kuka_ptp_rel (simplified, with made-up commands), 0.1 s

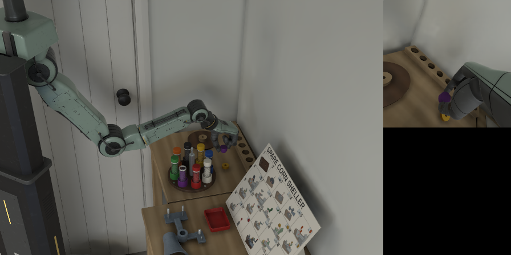R joints 47 25 84 4 -69 -7, 562 -467 77, 3 -3 -100, 76 -65 4, 13, tips 19 32 148, 21 75 150, 8 52 84, -14 48 74. Torso joints 667. Base. Camera -1024 -1097 1415, 72 36 -59, 45 -89 1

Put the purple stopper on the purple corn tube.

PTP_REL {A1 0.83, A2 -0.43, A3 4.26, A4 0.46, A5 -3.87, A6 -0.44}
GRIP(0.0)
SET_middle({middle_x 0.0, middle_y 0.3, middle_z -1.6})
SET_ring({ring_x 0.0, ring_y 1.0, ring_z -1.3})
